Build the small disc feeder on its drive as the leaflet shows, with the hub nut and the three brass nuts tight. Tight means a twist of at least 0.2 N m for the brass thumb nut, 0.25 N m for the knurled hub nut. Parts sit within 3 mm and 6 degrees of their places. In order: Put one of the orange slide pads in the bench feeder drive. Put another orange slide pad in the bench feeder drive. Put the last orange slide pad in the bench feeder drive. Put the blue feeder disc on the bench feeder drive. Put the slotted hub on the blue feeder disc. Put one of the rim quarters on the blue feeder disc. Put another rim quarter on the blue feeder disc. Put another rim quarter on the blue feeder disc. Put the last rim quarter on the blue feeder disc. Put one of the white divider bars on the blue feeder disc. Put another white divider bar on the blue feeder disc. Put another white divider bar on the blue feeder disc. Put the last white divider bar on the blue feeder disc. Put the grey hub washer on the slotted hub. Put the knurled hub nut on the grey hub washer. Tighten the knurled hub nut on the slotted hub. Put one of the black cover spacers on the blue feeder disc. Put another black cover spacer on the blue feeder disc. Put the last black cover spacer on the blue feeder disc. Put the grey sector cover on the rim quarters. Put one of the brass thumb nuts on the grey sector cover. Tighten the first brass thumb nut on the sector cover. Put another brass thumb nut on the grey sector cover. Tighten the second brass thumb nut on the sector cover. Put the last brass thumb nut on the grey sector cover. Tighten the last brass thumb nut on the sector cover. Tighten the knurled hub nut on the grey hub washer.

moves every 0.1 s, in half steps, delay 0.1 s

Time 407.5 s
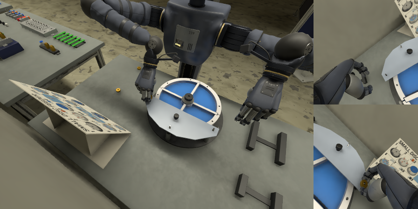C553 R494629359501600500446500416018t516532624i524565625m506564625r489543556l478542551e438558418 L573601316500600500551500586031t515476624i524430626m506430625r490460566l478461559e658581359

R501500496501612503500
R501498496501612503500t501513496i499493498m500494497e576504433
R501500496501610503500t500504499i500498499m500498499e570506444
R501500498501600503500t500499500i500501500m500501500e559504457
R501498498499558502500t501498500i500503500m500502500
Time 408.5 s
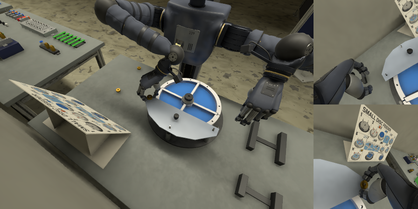C553 R494629358500600500411500455033t515523624i524571625m506571625r490541559l478541554e450555408 L574601316500600501551500586031t515476624i524430626m506430625r490460566l478461559e658581359

R499500504500390500500m500501501l501499504
R499500502501390498500r500499504l500500503e422510579
R499500502501390498500r500500502l500500502
R497500501498394499500e436522579
R497500501498406499500r500500501
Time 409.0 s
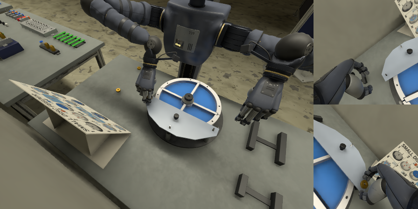C553 R494629359499600501492500400036t515522624i523572625m506572626r490541565l478539559e431558427 L573601316500600501551500586031t515476624i524430626m506430625r490460566l478461559e658581359

R498500499501416498500
R499500497501422498500
R497500497499428497500
R499498497499432497500
R499498497501430498500e485568495
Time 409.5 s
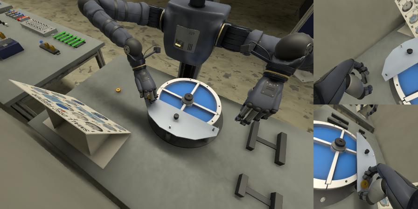C553 R494628358500600500559500419036t515521624i523572625m506572626r490540566l478539559e425565435 L573601316500600500551500586031t515476624i524430626m506430625r490460566l478461559e658581359

R499500497501422498500e491602478
R498502499500414500500e500612468
R498502499500406500500
R498502499500396500500i500501501m500498500
R501500498500390500500t500508501i500492501m500490500
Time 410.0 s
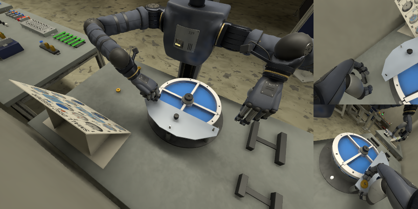C553 R493629358500600500600500499035t515522624i524572626m506571626r490540566l478539559e428587424 L573601316500600500551500586031t515476624i524430626m506430625r490460566l478461559e658581359

R501500496500390500500t500511500i500489500m500487499e561504417
R501500498500420500500t500511500i500488499m500492499
R500498500501466503500t500504500i500496500m500500499
R497500501501520503500t500504499i499497499m500497499
R497500501499570502500t500513496i499493498m500492497r500500498l501500498
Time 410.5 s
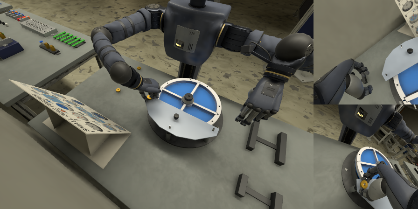C553 R494628358500600501593500537020t515529625i524564626m506564626r490540566l478539559e436588414 L574601315500600501551500586031t515476624i524430626m506430625r490460566l478461559e658581359

R497500503499600502500t501518494i498490496m500489496r500500497e445492572
R499500502499610502500t503519493i498489496m499489495l501501497
R499500502498604499500m499488495r500500497e459466570
R499498502498594499500r500500497l501500498e468450561
R499498502498588499500t504519494l500500498
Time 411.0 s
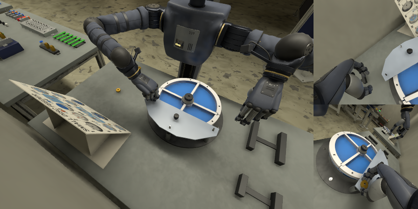C553 R493629358500600501581501442017t514531624i524563625m506563625r490540561l479540555e424581431 L574601316500600501551500586031t515476624i524430626m506430625r490460566l478461559e658581359

R499498502498584499500r500501497l500500498
R499498502498580499500
R499500502500580500500r500501497l500501498e503484497
R501498503500584500500
R501498503499588502500
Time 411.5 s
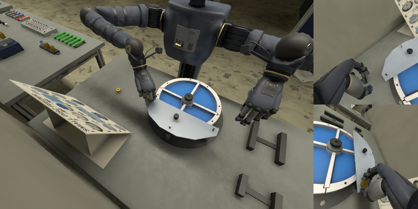C553 R494629358501600501527501404017t515531624i524563625m506563625r490541558l478541552e424574433 L574601316500600501551500586031t515476624i524430626m506430625r490460566l478461559e658581359

R501500503499596502500r500501498l500501498
R502498501499606502500
R500498500499610502500e564480414
R500498500499612502500
R502498501501612503500t507519494r500501500e583462421
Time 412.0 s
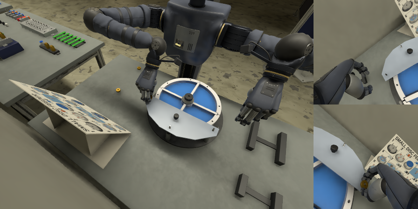C553 R494629358501600500429501430017t511531624i524562625m506564626r490542556l478542551e437571414 L574601315500600501551500586031t515476624i524430626m506430625r490460566l478461559e658581359

R500498500501610503500e591438434
R499498502501612503500t511519494e594428448
R502498501499610502500e592434460
R503498497499578502500t514519493i497489496m500491496e567452477
R502496494500534500500t515519493i497488496m500494498
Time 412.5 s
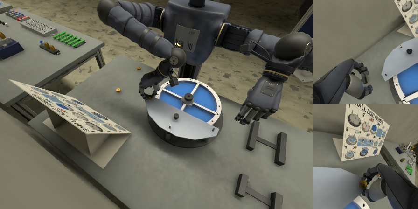C553 R494629359499600500400499506015t509532623i524563625m506561624r490543556l478542551e459555402 L573601316500600500551500586031t515476624i524430626m506430625r490460566l478461559e658581359

hold
R501498496
R500500500500500500500
Rt516519494
hold
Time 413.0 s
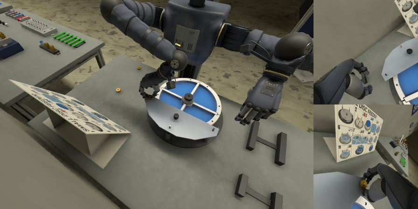C553 R494629359499600501400499509016t511532623i524563625m506561625r490543556l478542551e460555402 L574601316500600501551500586031t515476624i524430626m506430625r490460566l478461559e658581359

hold
hold
R500500500500500500500
hold
Ri498486495m499498499
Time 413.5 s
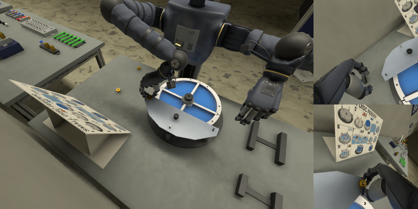C553 R494629360499600501400499509014t514532624i523564626m506556623r490543556l478542551e460554402 L574601316500600500551500586031t515476624i524430626m506430625r490460566l478461559e658581359

hold
Rt511517494i498487496m499500500
R499500491t505508498i499494498m501500500
R500498487497502497500t500499500i500501500m501500500
Rt501498500i500502500m501502500
Rt502497500i500502500m500503500
Rt502497500i500503500m500504500
